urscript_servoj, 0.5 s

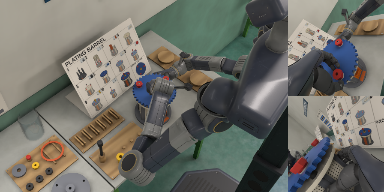R joints 33 23 -45 43 110 -74 -33, 456 -34 85, -39 91 -14, 92 40 0, 87, tips 15 -8 124, 21 93 126, 4 94 126, -12 93 121, -28 91 108. L joints 57 54 -104 121 39 -63 23, 375 58 182, -1 0 -100, -70 71 0, 35, tips 15 -22 124, 24 -71 125, 6 -72 126, -10 -40 66, -21 -39 60. Torso joints 718. Base. Camera -102 819 1331, 37 -50 -78, -79 -61 2
servoj([0.5783, 0.4015, -0.7929, 0.7565, 1.9181, -1.2911, -0.5784]) # right
rq_move(25) # right
set_thumb([0.015, -0.008, 0.124]) # right
set_index([0.021, 0.093, 0.126]) # right
set_middle([0.004, 0.094, 0.126]) # right
set_ring([-0.012, 0.093, 0.121]) # right
set_little([-0.028, 0.091, 0.108]) # right
servoj([0.9864, 0.9480, -1.8135, 2.1069, 0.6802, -1.1015, 0.4092]) # left
rq_move(163) # left
set_thumb([0.015, -0.022, 0.124]) # left
set_index([0.024, -0.071, 0.125]) # left
set_middle([0.006, -0.072, 0.126]) # left
set_ring([-0.010, -0.040, 0.066]) # left
set_little([-0.021, -0.039, 0.060]) # left
set_torso([0.718])
set_base([0.000, 0.000, 0.0000])

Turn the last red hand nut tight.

servoj([0.5772, 0.4015, -0.7927, 0.7560, 1.9195, -1.2915, -0.5799]) # right
rq_move(64) # right
set_thumb([0.016, 0.021, 0.127]) # right
set_index([0.020, 0.075, 0.126]) # right
set_middle([0.005, 0.087, 0.126]) # right
set_ring([-0.012, 0.090, 0.122]) # right
set_little([-0.028, 0.092, 0.109]) # right
servoj([0.6198, 0.5527, -1.6351, 2.0965, -0.0594, -1.8168, 1.2189]) # left
set_thumb([0.014, -0.022, 0.124]) # left
set_index([0.023, -0.071, 0.125]) # left
set_base([0.000, 0.000, 0.0001])
